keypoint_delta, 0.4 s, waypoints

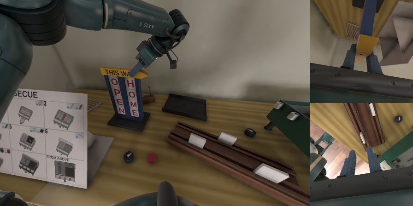R 315 83 167, -1 100 -1, 66 1 75, 26. L -83 145 413, -69 70 19, -26 1 -97, 23. Base. Head 5 36. Camera 1188, 0 59 81, 100 0 0

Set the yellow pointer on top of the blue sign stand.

L500500500495500484504500516 B500500500
